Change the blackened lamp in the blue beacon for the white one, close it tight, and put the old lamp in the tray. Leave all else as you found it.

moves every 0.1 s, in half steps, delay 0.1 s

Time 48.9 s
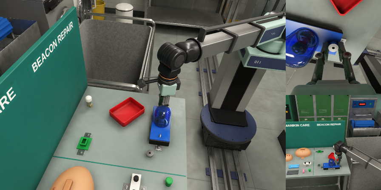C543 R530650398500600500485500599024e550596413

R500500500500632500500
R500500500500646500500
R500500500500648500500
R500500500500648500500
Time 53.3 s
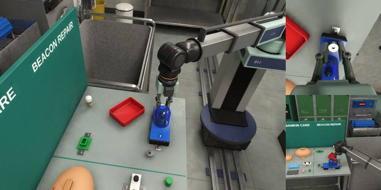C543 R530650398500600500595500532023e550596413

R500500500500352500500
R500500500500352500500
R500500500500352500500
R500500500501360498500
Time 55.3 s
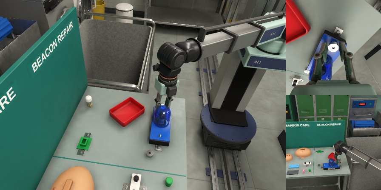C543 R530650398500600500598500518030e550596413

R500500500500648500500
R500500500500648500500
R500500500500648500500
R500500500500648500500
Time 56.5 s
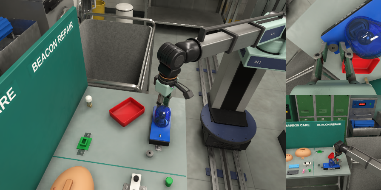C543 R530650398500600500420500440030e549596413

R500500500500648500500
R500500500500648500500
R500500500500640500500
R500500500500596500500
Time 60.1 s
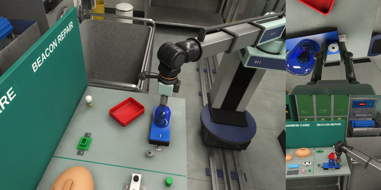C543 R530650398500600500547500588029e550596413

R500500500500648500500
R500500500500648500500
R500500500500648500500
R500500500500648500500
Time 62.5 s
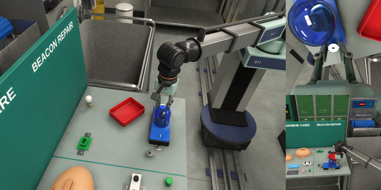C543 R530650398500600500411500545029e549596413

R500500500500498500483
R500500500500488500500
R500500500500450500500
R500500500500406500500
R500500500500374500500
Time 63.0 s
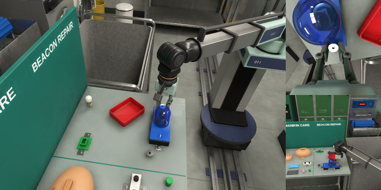C543 R530650398500600500402500521023e549596413

R500500500500362500500
R500500500500360500500
R500500500500360500500
R500500500500360500500
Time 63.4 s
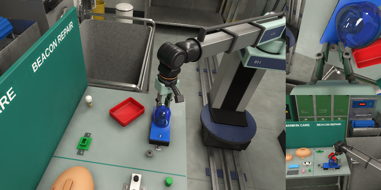C543 R530650398500600500418500442023e549596413

R500500500500358500500
R500500500498358499500
R500500500498360499500
R500500500500360500500
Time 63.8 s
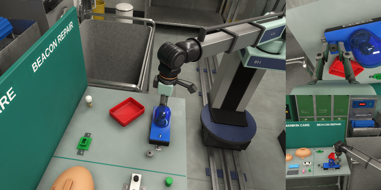C543 R530650398500600500490500401023e549596413

R500500500500360500500
R500500500500358500500
R500500500500358500500
R500500500500360500500
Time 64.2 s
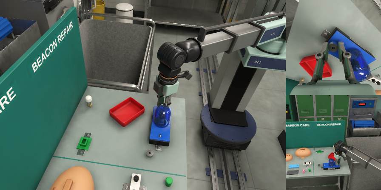C543 R530650398500600500568500427023e550595413

R500500500500360500500
R500500500500360500500
R500500500500358500500
R500500500500358500500
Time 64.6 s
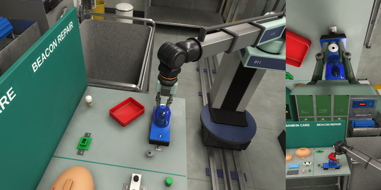C543 R530650398500600500600500502023e550595413

R500500500500360500500
R500500500501360498500
R500500500500360500500
R500498500500360500500
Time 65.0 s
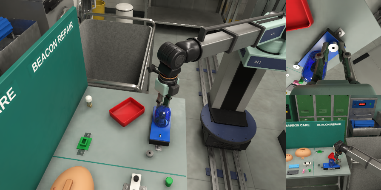C543 R530650398500600500564500577023e549595413

R500498500500360500500
R500496500500360500500
R500496500500366500500
R500496500500406500500
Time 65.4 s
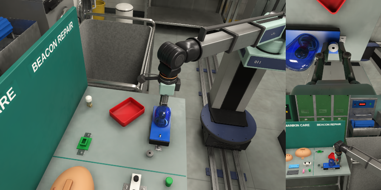C543 R530649398500600500486500599023e550595413

R500498500500452500500
hold
hold
hold
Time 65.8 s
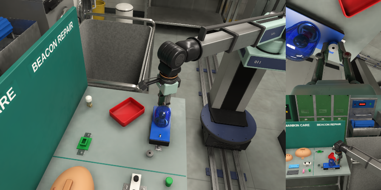C543 R530649398500600500466500594023e550595413

R500492500500500500500
R500484500
R500478500
R498480504
R487488518500508500500
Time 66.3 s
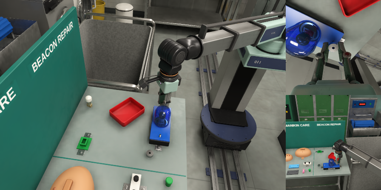C543 R530646398500600500466500594023e550592413

R472494540500518500500
R457500564500530500500
R450504574500536500500
R457526564500538500500
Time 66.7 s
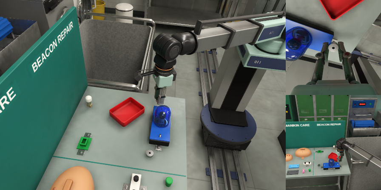C543 R523645407500600500480500598023e544592421

R470548541500536500500
R486560520500526500500
R494558508
R498544504500506500500
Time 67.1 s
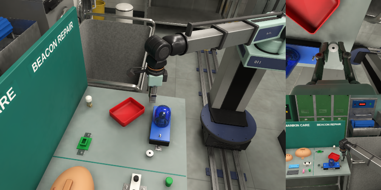C543 R520654412500600500497500600023e541599426

R500534500
R500518500
R500508500500500500513
R500502500
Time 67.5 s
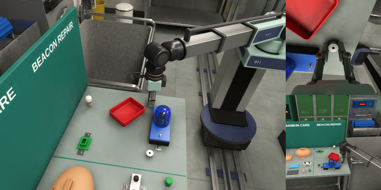C543 R520659413500600500498500600023e541603426

hold
hold
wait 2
R500474500
R501444498499500502500
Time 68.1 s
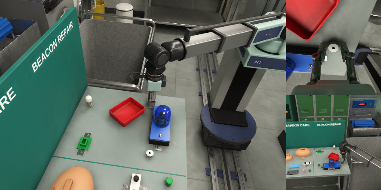C543 R520659413500600500498500600036e541603426

R503406495497498505500
R507386490497494512500
R515382478491490524500
R523390464487486538514
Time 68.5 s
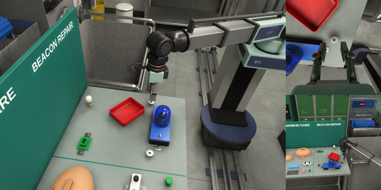C543 R520643411496600498496502600036e545587426

R531410453485482546500
R537426444485480551528
R540444437486480553500
R544460434485482555515
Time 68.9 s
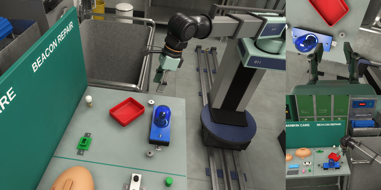C543 R525627403470595488484507598064e565578424

R541484435487482556500
R539508441489484557500
R533532447492484556500
R530548454492486556500
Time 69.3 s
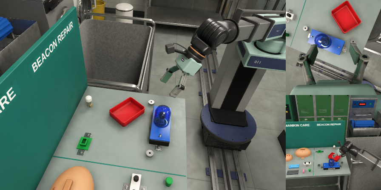C543 R532625392442578477471507596078e586587421

R524554463492486549500
R520552472494490541500
R513534482496494527500
hold
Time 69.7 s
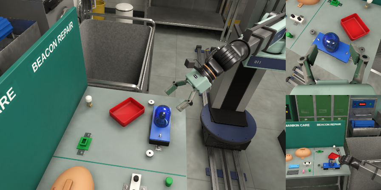C543 R537633386424558470463501593078e598604421

hold
R500500500
hold
R498504499
R484518492501512498500
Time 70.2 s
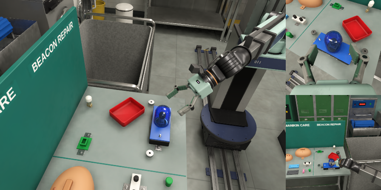C543 R537635385423555469463500593078e598605421

R469536486501524498500
R455552479501528498500
R450558479500524500500
R452548484499516502500
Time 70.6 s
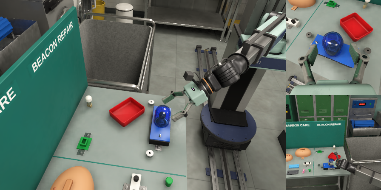C543 R531642382420556480476500597078e593611412

R462538491
R478520496
hold
R498502499
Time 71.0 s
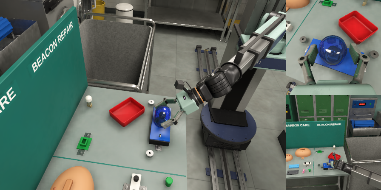C543 R525647381418555483480500598078e589615409

R500502500500500500471
hold
hold
hold
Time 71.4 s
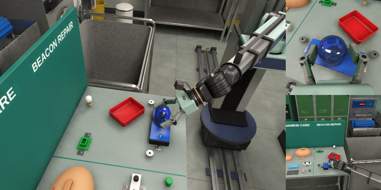C543 R525647381418555483480500598059e589616409

hold
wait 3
R500480500501500498490
R500458500
R500424500500500500500
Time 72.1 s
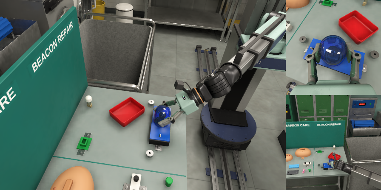C543 R525646381419556483479500598056e589613409

R497404496
R477406478
R452424456
R426456432
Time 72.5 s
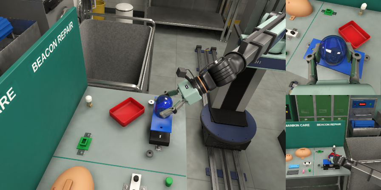C543 R524630379419556483479500598056e585600406

R413482417
R406498412
R410512414
R428544433
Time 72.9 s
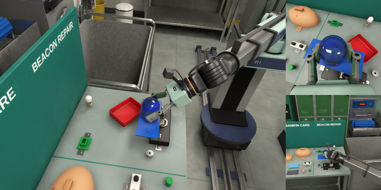C543 R509627365419556483480500598056e570598391

R451578453
R473598477
R489598490
R498588499
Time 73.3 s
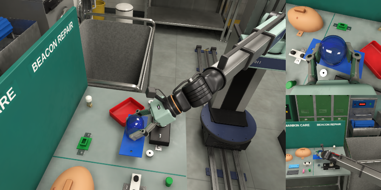C543 R500640357418555483480500598056e563611385

R502574501
R502554501
R502538501
R500520500
